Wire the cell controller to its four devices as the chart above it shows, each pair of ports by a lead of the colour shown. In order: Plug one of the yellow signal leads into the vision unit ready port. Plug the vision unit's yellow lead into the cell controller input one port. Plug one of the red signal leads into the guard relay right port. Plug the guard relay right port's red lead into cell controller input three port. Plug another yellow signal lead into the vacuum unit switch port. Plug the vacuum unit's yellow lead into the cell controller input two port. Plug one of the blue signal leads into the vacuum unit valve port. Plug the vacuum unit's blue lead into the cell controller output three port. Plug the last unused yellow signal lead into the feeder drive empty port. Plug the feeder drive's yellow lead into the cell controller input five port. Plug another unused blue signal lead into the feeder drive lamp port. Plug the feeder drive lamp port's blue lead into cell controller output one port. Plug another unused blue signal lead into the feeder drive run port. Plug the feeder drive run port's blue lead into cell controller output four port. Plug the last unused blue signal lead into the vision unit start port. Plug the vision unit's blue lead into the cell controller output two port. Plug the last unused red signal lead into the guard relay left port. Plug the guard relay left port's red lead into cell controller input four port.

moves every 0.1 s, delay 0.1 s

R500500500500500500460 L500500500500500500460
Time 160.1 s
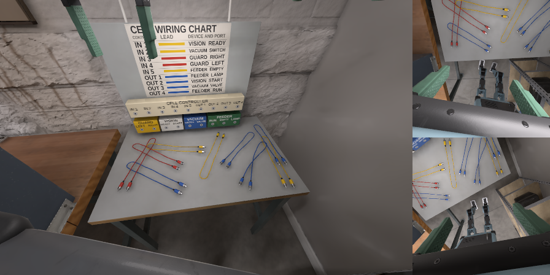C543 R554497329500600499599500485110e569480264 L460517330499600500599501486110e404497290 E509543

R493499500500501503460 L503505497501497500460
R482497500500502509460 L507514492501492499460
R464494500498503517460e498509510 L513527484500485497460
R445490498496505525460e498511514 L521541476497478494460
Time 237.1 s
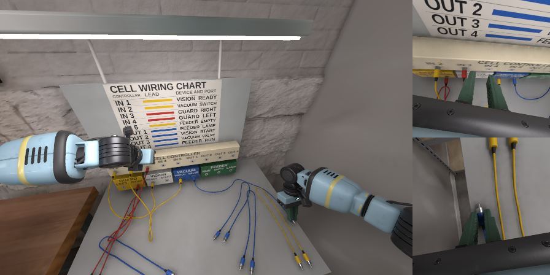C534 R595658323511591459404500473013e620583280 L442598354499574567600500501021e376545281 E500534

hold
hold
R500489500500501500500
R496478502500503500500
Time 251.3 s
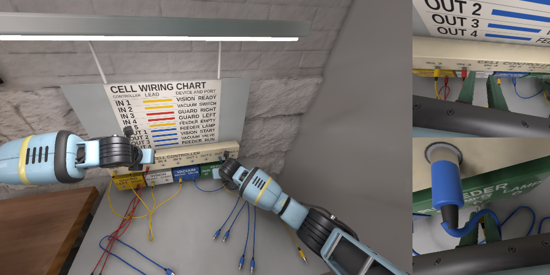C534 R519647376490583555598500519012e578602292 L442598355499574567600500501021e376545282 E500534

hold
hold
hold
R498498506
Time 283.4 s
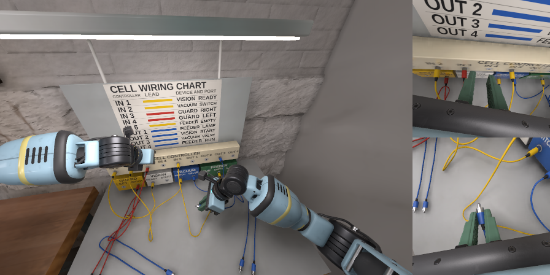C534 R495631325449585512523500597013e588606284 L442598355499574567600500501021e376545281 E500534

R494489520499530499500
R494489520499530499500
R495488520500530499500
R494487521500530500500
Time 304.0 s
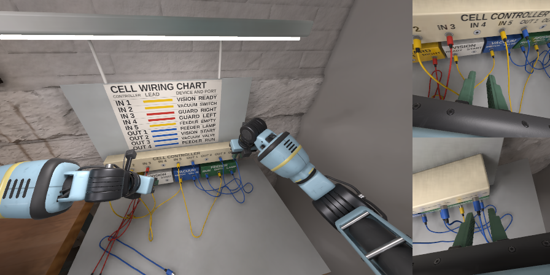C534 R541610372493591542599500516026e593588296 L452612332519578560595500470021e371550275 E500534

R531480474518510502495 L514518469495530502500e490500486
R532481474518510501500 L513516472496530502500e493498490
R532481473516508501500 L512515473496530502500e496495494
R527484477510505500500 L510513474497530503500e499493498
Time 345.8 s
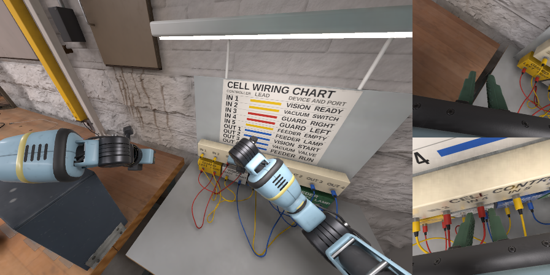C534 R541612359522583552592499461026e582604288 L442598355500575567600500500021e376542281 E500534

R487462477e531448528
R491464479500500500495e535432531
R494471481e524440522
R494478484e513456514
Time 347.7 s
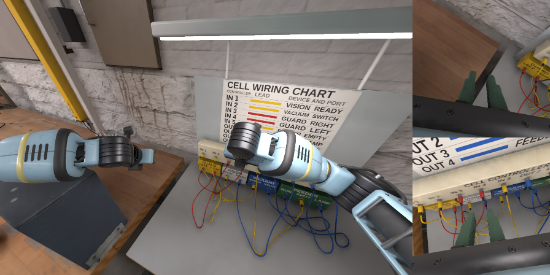C534 R536594347522583552592500462021e595574301 L442598355500575567600500500021e376542281 E500534

done
